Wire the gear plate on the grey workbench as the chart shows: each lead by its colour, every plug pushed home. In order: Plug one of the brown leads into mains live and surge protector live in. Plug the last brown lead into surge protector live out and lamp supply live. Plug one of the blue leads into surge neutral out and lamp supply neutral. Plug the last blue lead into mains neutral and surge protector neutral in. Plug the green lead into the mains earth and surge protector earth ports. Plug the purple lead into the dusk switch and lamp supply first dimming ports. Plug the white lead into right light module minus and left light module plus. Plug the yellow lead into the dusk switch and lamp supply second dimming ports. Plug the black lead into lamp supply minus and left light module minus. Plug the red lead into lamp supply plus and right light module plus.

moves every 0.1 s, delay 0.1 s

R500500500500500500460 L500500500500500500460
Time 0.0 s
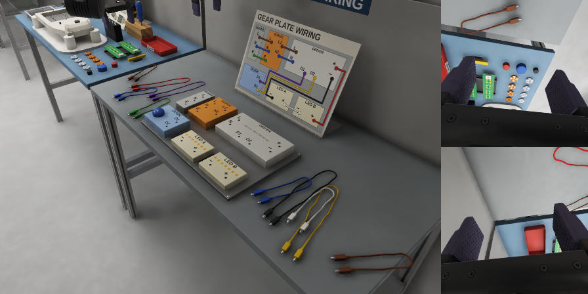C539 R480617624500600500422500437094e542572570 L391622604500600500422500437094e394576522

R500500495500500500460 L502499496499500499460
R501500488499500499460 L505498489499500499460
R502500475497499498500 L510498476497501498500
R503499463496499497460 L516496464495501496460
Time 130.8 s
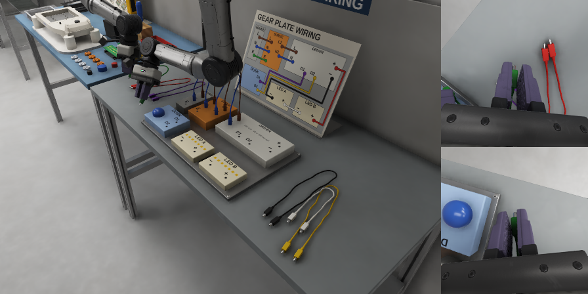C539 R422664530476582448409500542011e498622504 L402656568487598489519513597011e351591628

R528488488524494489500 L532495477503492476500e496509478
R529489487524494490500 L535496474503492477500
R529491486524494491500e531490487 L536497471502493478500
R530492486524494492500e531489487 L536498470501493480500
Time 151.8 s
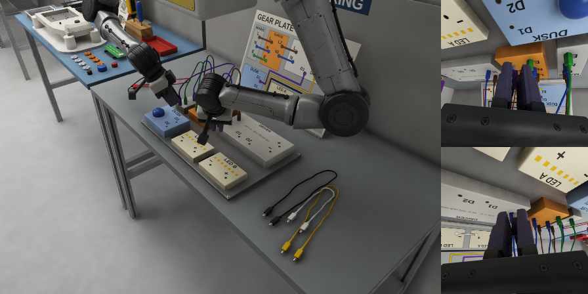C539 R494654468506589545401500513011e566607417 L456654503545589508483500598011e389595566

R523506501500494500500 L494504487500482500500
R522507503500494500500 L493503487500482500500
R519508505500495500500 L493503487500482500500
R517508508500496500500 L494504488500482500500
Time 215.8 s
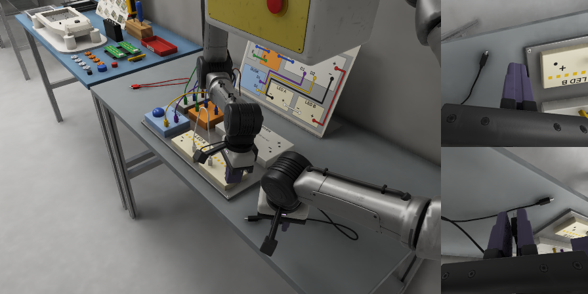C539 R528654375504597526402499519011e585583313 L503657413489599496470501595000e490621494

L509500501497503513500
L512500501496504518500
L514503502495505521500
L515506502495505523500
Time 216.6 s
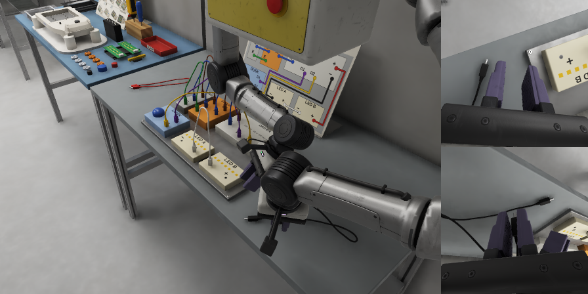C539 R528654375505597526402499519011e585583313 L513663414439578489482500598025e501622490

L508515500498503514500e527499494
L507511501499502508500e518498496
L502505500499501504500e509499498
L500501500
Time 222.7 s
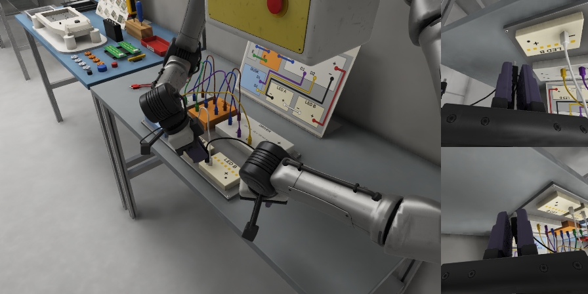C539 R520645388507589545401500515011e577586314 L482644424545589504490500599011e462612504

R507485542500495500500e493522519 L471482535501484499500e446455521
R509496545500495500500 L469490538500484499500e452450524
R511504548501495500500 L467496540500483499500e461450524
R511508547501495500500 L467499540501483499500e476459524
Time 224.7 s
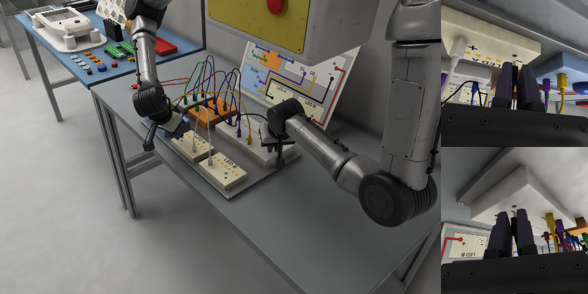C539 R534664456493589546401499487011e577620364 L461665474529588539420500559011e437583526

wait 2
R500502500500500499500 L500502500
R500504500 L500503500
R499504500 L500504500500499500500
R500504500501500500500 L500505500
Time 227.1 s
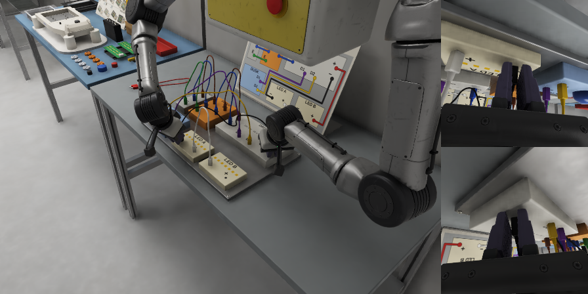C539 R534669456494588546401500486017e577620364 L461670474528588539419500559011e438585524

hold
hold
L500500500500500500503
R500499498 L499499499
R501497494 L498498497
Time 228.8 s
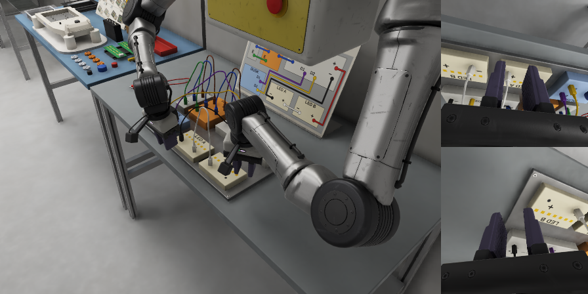C539 R509653416502600508406499534026e548606341 L458654446509599508435500576026e436587520

R467493462486519507500e473476483 L510491469489511515500e512520487
R468493464487519508500e478476483 L509492472491510514500e513521485
R474494470489515507500 L507494477493508511500e512518486
R483496479493510505500 L505496485495505507500
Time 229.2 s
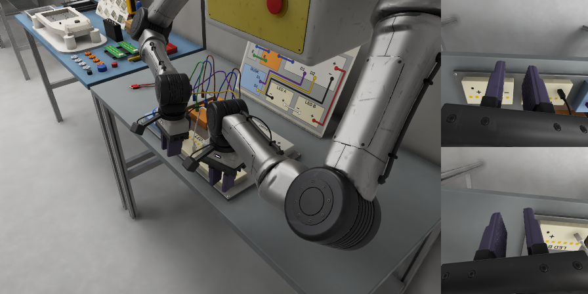C539 R495650399490599488420500560026e536595333 L462650433487599492448500586026e442595515

R491498489496506503500 L503498493497503504500
L501499498499501502500
R499500500500500501500
hold
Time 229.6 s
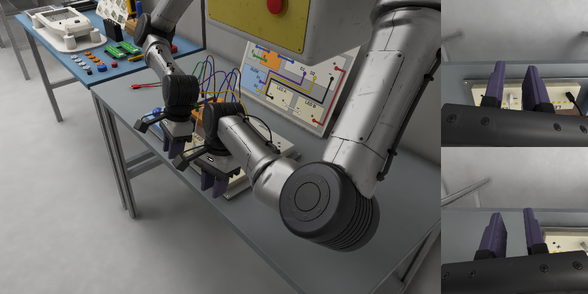C539 R491649395486598483424500565026e533591330 L463649430481598489452500588026e444598512

hold
B500502500
B500507500
B500513500
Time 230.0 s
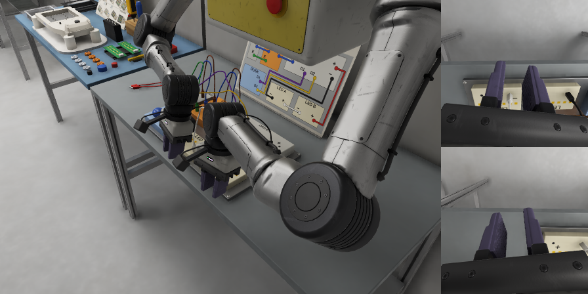C539 R491649395485598483424500565026e533591330 L463649430481598489452500588026e444598512

B500520500
B500528500
B500534500
B500539500
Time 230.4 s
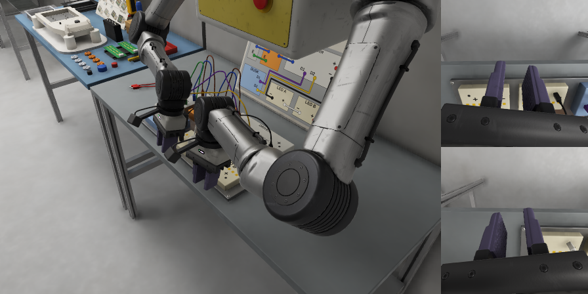C539 R485649403485598483424500565026e528591337 L457649438481598489452500587026e439598518

B500545500
B500550500
B500554500
B500559500
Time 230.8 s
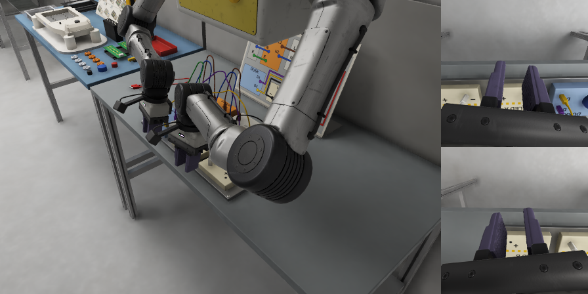C539 R472649419485598484424500565026e515591352 L444649454481598489452500588026e426598534

B500562500
B500565500
B500568500
B500570500
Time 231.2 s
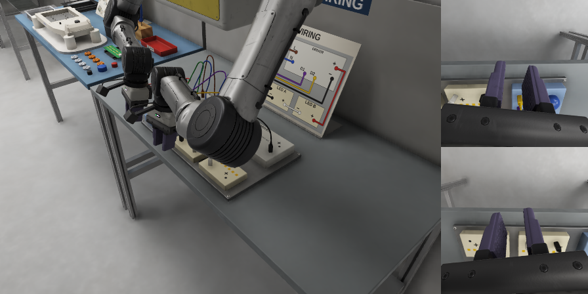C539 R454649441485598484424500565026e498591373 L426649476481598489452500588026e409598555

B499571500
B499571500
B500571500
B501570500
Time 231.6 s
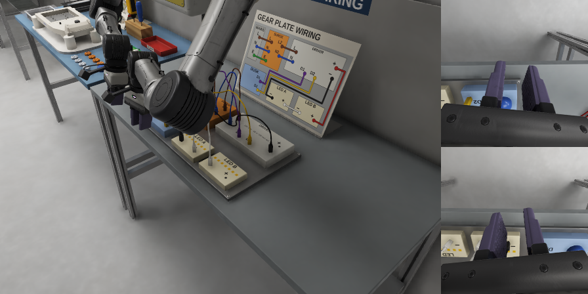C539 R434649466485598483424500565026e478591397 L405649501481598489452500587026e389598579

B500569501
B499567501
B500564500
B500561500
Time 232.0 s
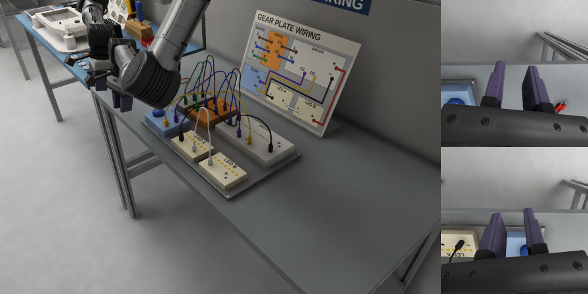C539 R414649489485598483424500565026e459591421 L386649524481598489451500587026e370598603

B500556500
B500552500
B500547500
B500542500
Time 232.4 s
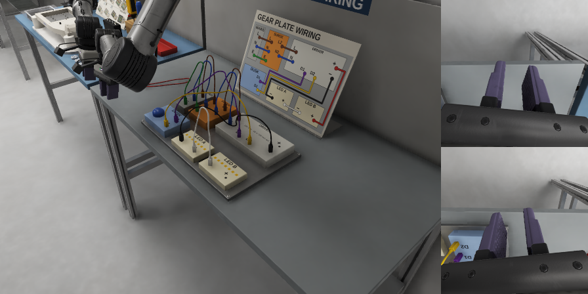C539 R399649508485598483424500565026e443591441 L371649543481598489451500587026e354598623

B500537500
B500531500
B500524500
B500517500
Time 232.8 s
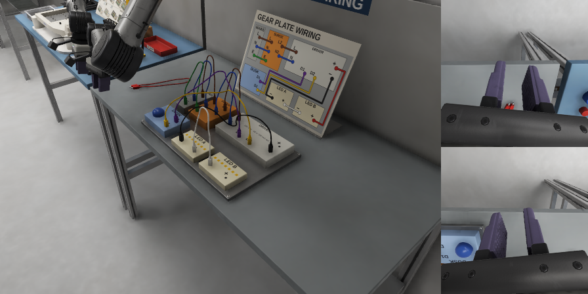C539 R389649520485598484424500565026e432591454 L361649555481598489451500587026e343598636

B500511500
hold
hold
hold
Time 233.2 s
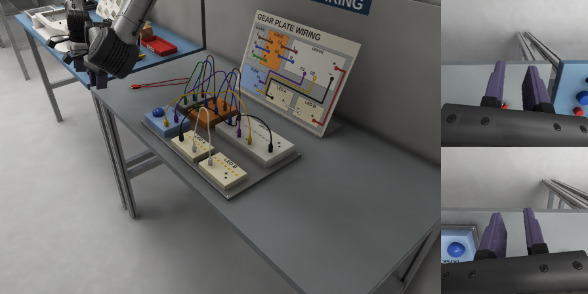C539 R387649523485598484424500565026e429591458 L359649558481598489451500587026e340598640

hold
hold
hold
hold
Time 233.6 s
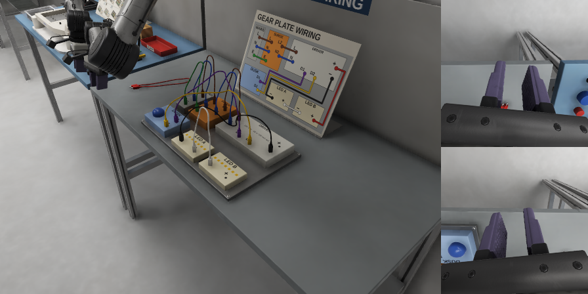C539 R387649523485598483424500565026e429591458 L359649558481598489451500587026e340598640

R503501504499501501500 L505502504499501502487
R507501509497502502500 L511504510498501505500
R513502517496504503500 L521507519496502508500
R517504522494506505500 L528510526494503511500
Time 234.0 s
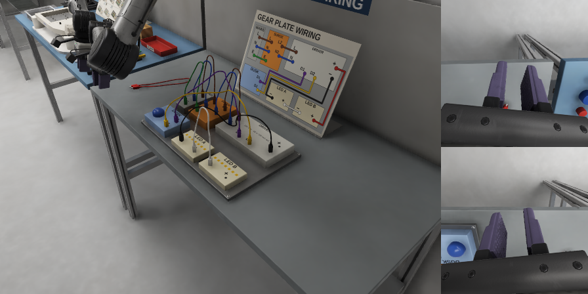C539 R389650525484597482425500566026e429592459 L361650560478597488452500588022e341599641

R521505528493508507500 L533512530493503513500e530506525
R524505531493508508500 L535513531493503514500e534507524
R525505531492508509500 L535513530494504515500e534506520
R524505531492509509500 L534512530494504515500e534505517
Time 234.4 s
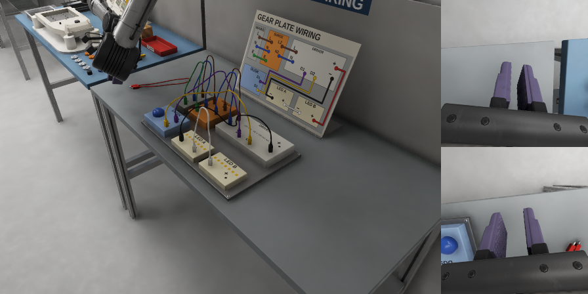C539 R399652538470592474434500575026e426598469 L377656574457588480457500590013e353601652

R524506531493509509500 L535513530493503515500
R525506531493508509500 L535514530493503514500
R525505530494508510500 L532514528495503513500
R524506529494509510500 L529515525496503512500
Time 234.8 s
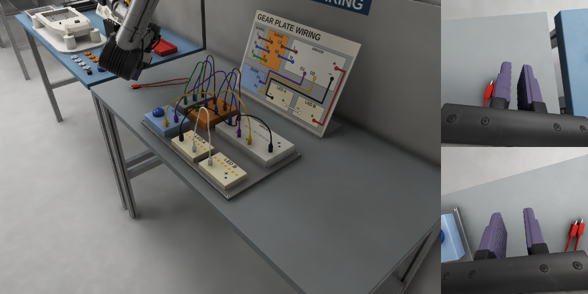C539 R410654552453583469444500583026e425605484 L392662588438574474462500593013e368603658

R522506527495508509500 L526515522496502510500
R519505524496506507500e514515526 L522515520497502507500
R513503517497505505500e522515515 L516512514499501505500
R509502509498503503500e521511507 L510507508499501503500
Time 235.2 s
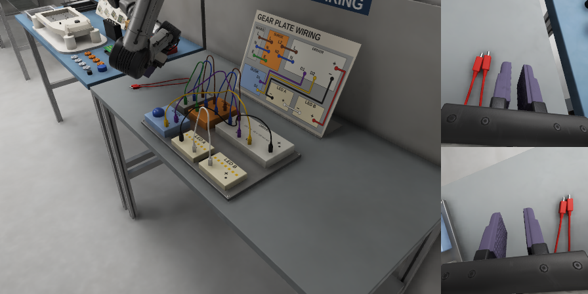C539 R418656563441574469453499588026e427611498 L402668597428564473465500594013e379606659

R504501503499501502500e512506503 L504503503
R501501501e504502501
Re501500500
hold
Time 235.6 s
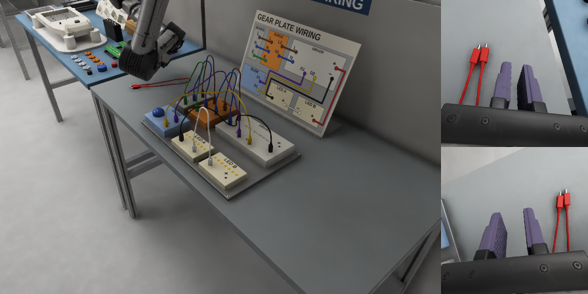C539 R420657565438572469456500590026e433614500 L404669599426562473466500594013e382606659

L500501499
L500502497500500501500
L501503493500499502500
L502504486499499503500
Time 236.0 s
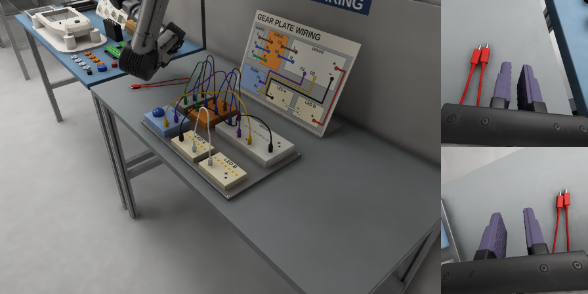C539 R420657565438572469456500590026e433614500 L404670598426561473465500594013e382607659

L502506481499499504500
L502508480499498505500
L502509480498498505500
L502509485498499503500
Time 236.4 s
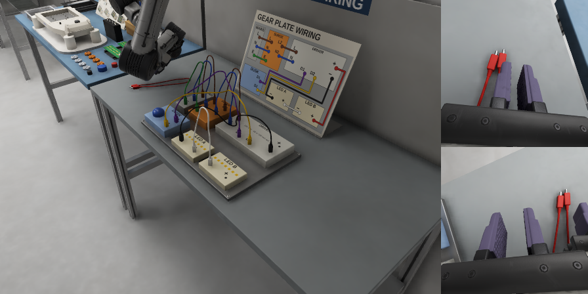C539 R420657565438572469456500590026e433614500 L405673591423556470464499593013e385611653

L501509491499499502500
L500508496
L500507499500500500500
L500506500
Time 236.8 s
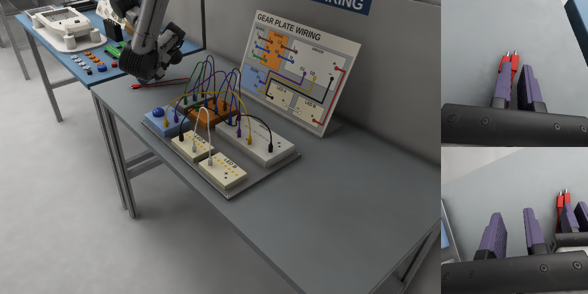C539 R420657565438572469456500590026e433614500 L406676586421552468462500593013e388613648

L500504500
hold
hold
L500501500500500500487
hold
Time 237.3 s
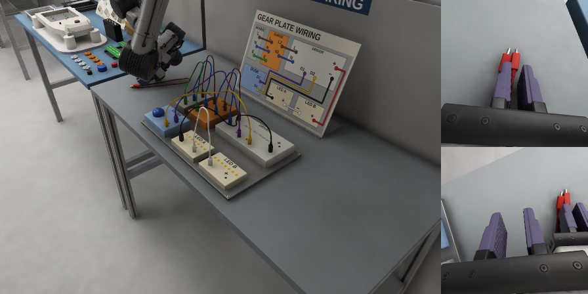C539 R420657565438572469456500590026e433614500 L406678586421553468462500593012e388614647

hold
hold
L499500500
hold
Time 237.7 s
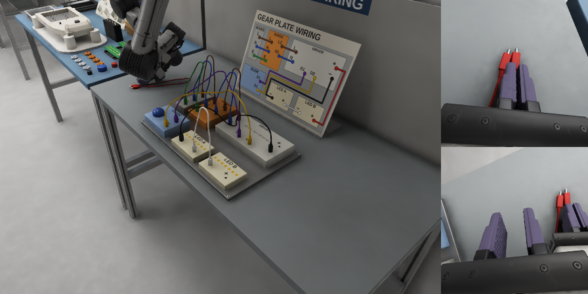C539 R420657565438572469456500590026e433614500 L406678586421553468462500593002e388614647

hold
L499499503500502500500
L498498507500503500500
L497499510500504500500
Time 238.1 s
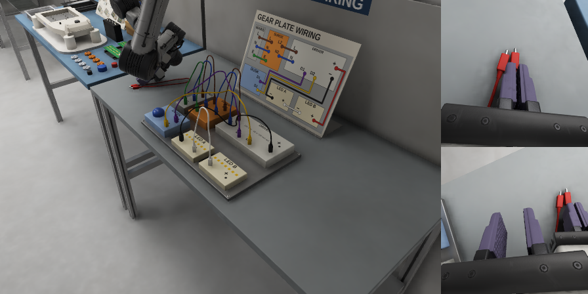C539 R420657565438572469456500590026e433614500 L405678587421553470464500593002e388614648

L496500512500506500500
L497501511500506500500
L498501508501504500523
L498501504
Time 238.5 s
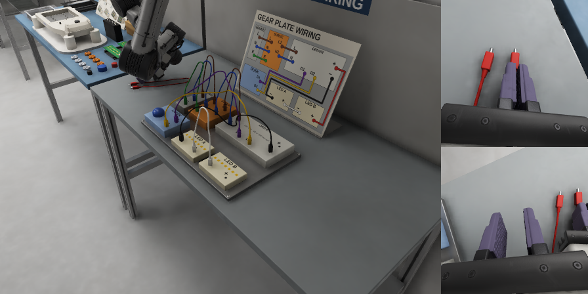C539 R420657565438572469456500590026e433614500 L404678592419553476471500596002e389613650

hold
hold
hold
hold
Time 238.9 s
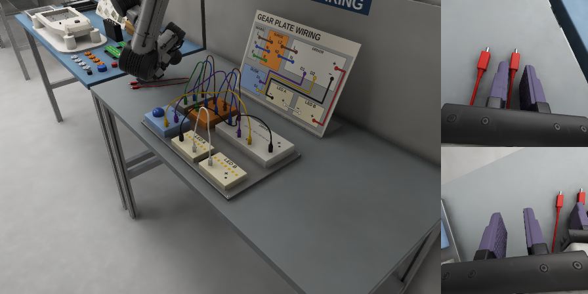C539 R420657565438572469456500590026e433614500 L403678592418553477472499596023e389612650

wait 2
L498497499499501501500
L495493498498502502500
L491490498498502504500
L489490497498502505500
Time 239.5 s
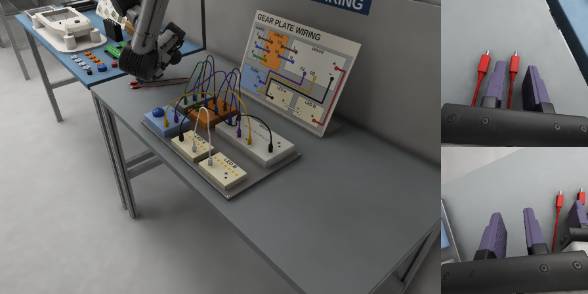C539 R420657565438572469456500590026e433614500 L402677592417551477473500596025e388612650

L491496497499501504500
L493501498500501503500
L496505499
L498508499
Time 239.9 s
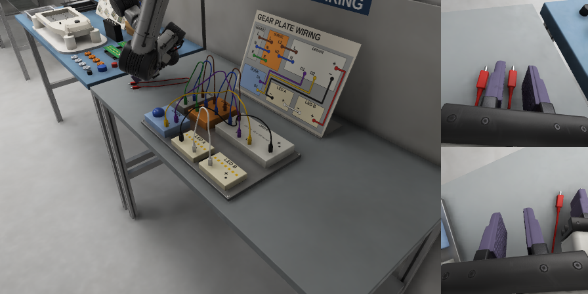C539 R420657565438572469456500590026e433614500 L398675591414546478476500597025e387613650

L499507500
L500504500
hold
hold
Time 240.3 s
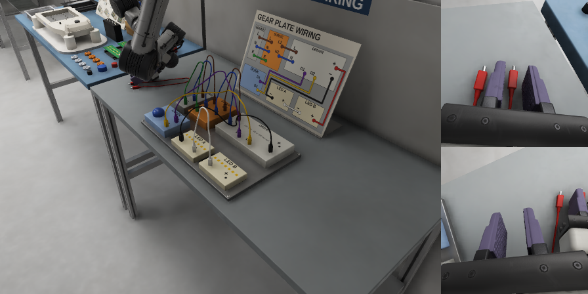C539 R420657565438572469456500590026e433614500 L398677591414545478476500597025e387613649

L500500500500500500474
hold
hold
hold
hold
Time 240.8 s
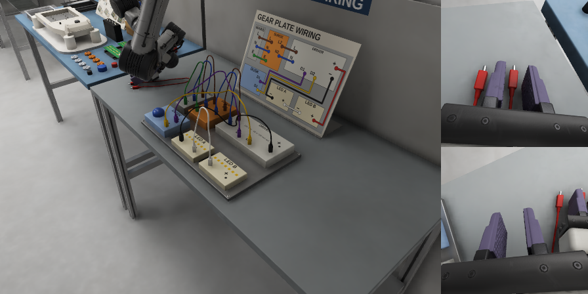C539 R420657565438572469456500590026e433614500 L398677591414546478476500597020e387613648

hold
hold
L500496501
L500492503499501499500
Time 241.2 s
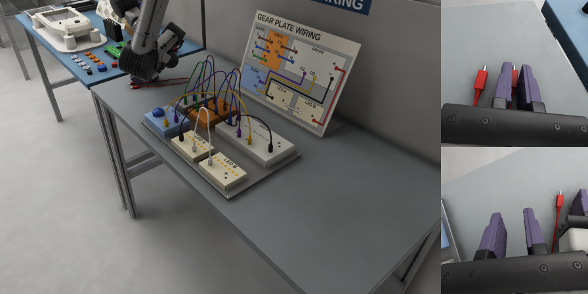C539 R420657565438572469456500590026e433614500 L398677591414546478476500597011e387613648

L499489509497504497500
L498488516495508496500
L499491523494511494500
R499500501500501500500 L499494527492513493500e501487522
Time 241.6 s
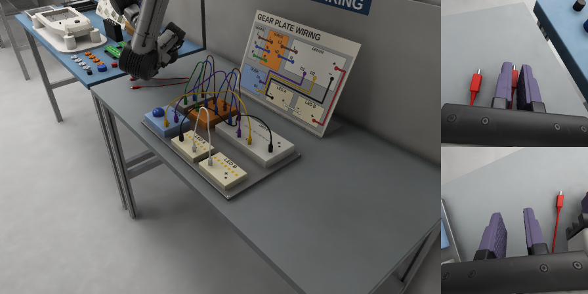C539 R420657565438572469456500590026e433614500 L397673594414548482482505598011e386611653

R497503502499502501500 L500496528491514493500
R493507503499504502500 L501497528491514493500
R487514504498508504500 L502497527491514493500
R481519506498511505500 L504498526491514494500
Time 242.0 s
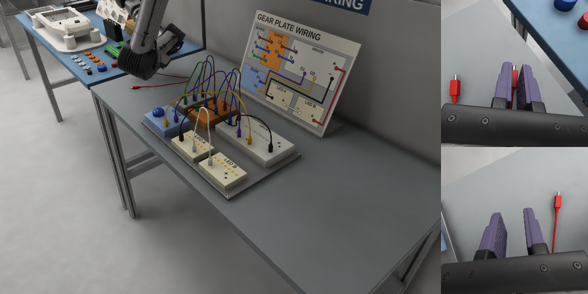C539 R419658566436571470458500591026e432614500 L397671605417555491501517599011e386605662

R479520507498511506500 L505498526491513495500
R481520507498511506500 L505498523492512496500
R485515506499509504500 L504499518494509497500
R490509503500506503500 L503499511496506498500
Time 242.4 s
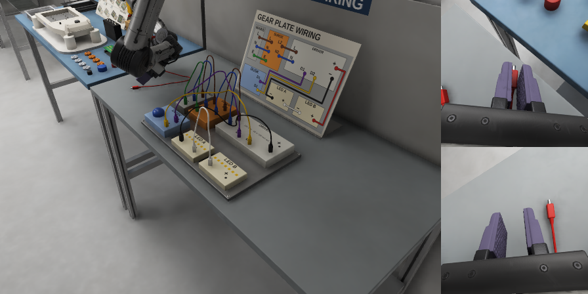C539 R410667569425564480474501597026e427612503 L399670618422562501525531592011e387600669

R496505501 L501499505498503499500
L501500501
R500500500
hold
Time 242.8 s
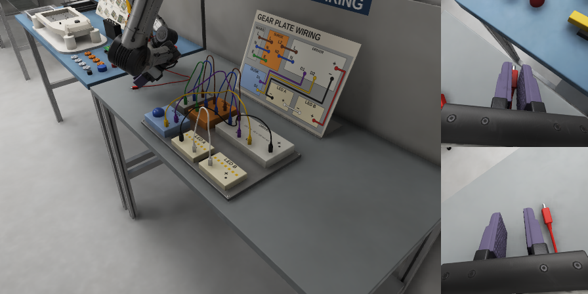C539 R407670570423561484479500598026e425611503 L400670621423564503531533589011e387598670

hold
hold
Re508504497
Re523510492
R501500500e533513490
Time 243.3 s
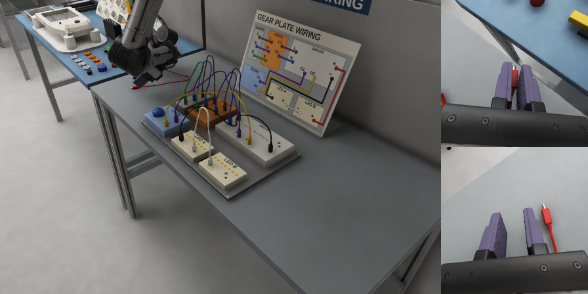C539 R407670570423561484479500598026e427612503 L400670621423564502531533589011e387598670

Re537513491
Re538512493
Re539511496
Re538509499
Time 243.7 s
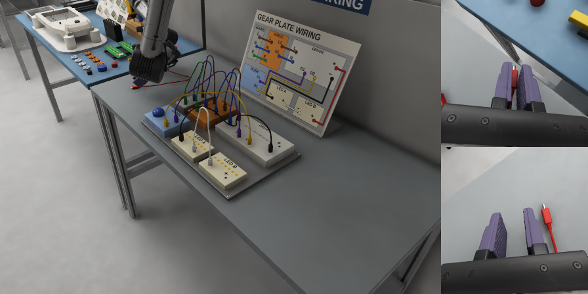C539 R407670570423562484479500598026e442617499 L400670621423564502531533589011e387599670

R499501504499499502500e528507507
R497502510499498505500e515505516
R493503518498496509500e505504527
R490505524498495511500
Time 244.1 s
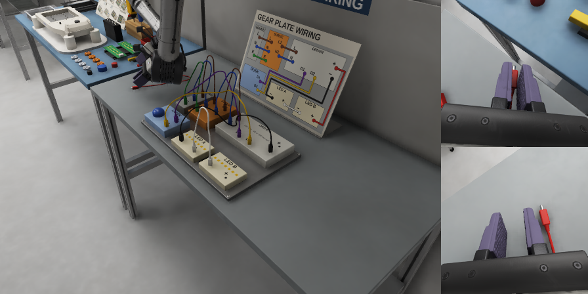C539 R407670571422560482478501598026e454621502 L400670621423564502531533589011e387599670

R491507522498495510500
R493509515498496507500
R495510507499498504500
R497510502
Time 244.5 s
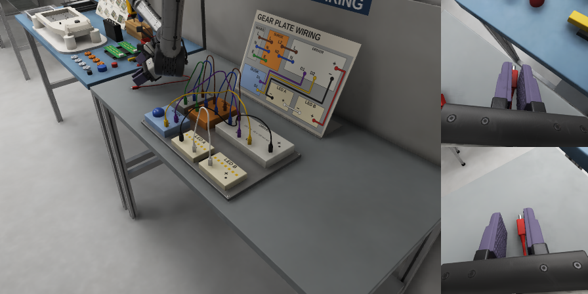C539 R403673580415546474470500596026e453622517 L400670621423564503531533589011e387598670

R499509500
R499506500
hold
hold
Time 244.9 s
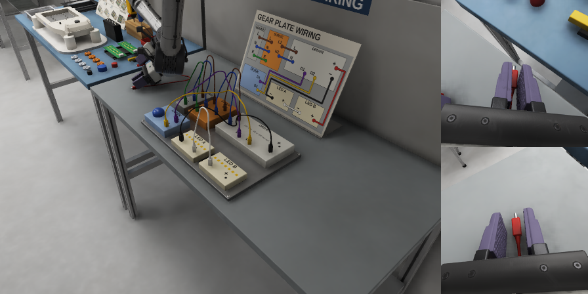C539 R402677581415545473470500595026e453622520 L400670621423564502531533589011e387598670

R500500500500500500474
hold
hold
hold
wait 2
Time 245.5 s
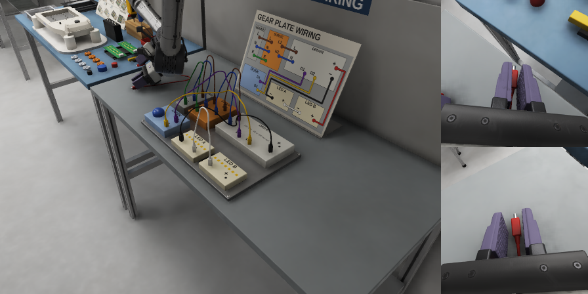C539 R402677581415545473470500595018e453622520 L400670621423564502531533589011e387598670

hold
hold
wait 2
R500495499500500499500 L496498498500500497500
R499489499500499498500 L490495495500499492500
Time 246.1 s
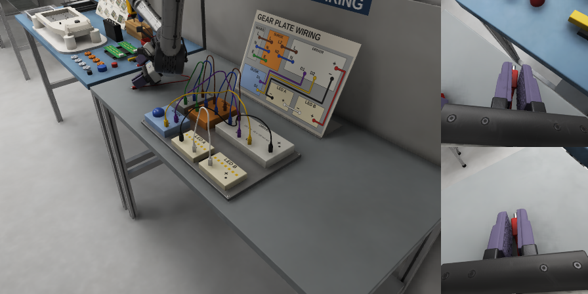C539 R402677581415545473470500595011e453622520 L400670621423564502531533589011e387598670

R495484497502496494500 L481491491500497486500
R493482495504492489500 L474486488501495482500
R490483493506488485500 L469484485501493479500
R487485490508485482500 L467484483500493477500
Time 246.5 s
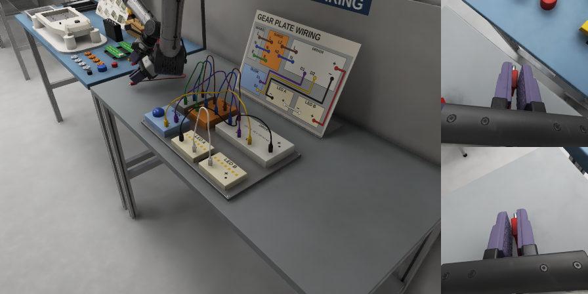C539 R400671579422554470464500593011e453622517 L393666617437578500533526591011e375593673

R487486488510484480500 L467484481500493476500
R489487485512485480500 L469485479500492476500
R493488480513485481500 L473487475500491476500
R496489475514484482500 L477489470501491476500e466485489
